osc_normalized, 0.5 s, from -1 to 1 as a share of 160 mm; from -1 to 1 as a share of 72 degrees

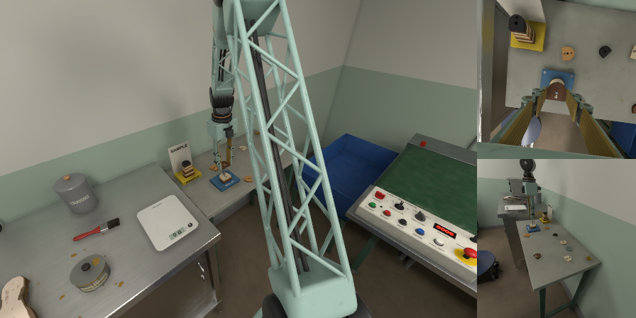R 709 -345 138, 0 0 -100, 0 -100 0, 52. Camera 45 152 779, 59 -53 -60, -67 -74 0

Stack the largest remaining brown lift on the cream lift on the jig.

[-0.001, 0.000, -0.129, 0.000, 0.000, 0.000, 0.50]
